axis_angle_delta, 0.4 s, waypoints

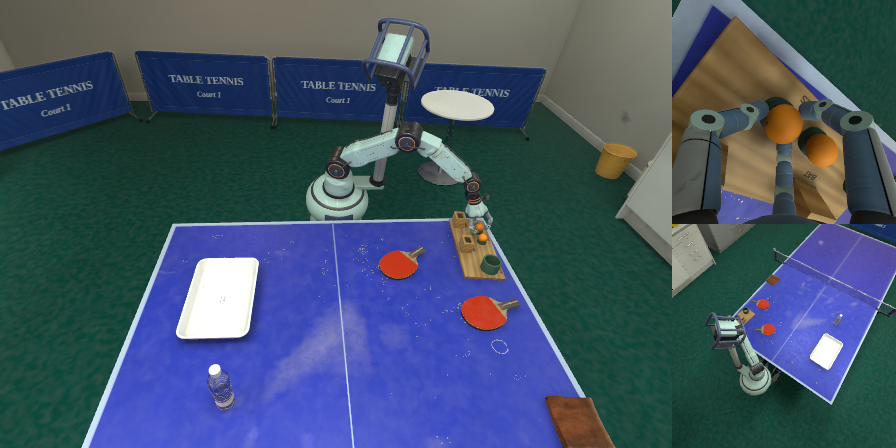R 227 647 44, 14 36 -92, 98 10 19, 35, tips 0 -26 146, 22 13 146, -22 13 146. Base. Camera 1513 -143 1178, -76 7 -65, 6 100 3

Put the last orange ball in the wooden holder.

position: 0.0 0.0 -0.1; rotation: -0.70 0.16 -0.70 0.8; gripper: 5.5; thumb: 0.0 -1.0 0.0; index: 0.8 0.4 0.0; middle: -0.8 0.4 0.0
base: 0.1 0.0 0.0
